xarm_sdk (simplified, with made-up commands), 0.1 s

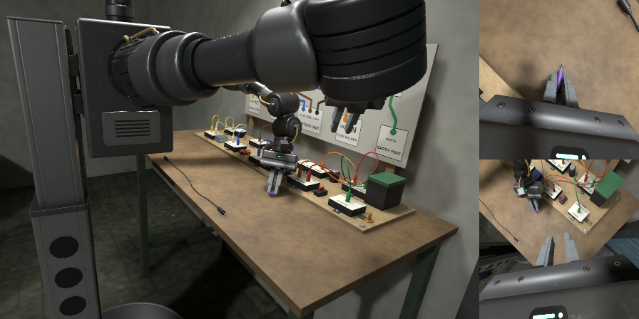R 467 -344 278, 26 46 -85, 87 -49 0, 20. L 464 -109 16, -34 -32 -88, -69 73 0, 11. Base. Camera -32 -836 415, 43 84 -33, 90 -43 6
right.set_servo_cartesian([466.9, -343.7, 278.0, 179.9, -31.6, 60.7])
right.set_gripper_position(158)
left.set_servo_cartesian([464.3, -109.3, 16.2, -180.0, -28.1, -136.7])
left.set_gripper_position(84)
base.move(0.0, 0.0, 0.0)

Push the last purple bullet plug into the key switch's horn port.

right.set_servo_cartesian([466.9, -343.9, 277.9, 179.9, -31.6, 60.7])
left.set_servo_cartesian([464.3, -109.5, 24.0, -180.0, -28.1, -136.7])
left.set_gripper_position(0)
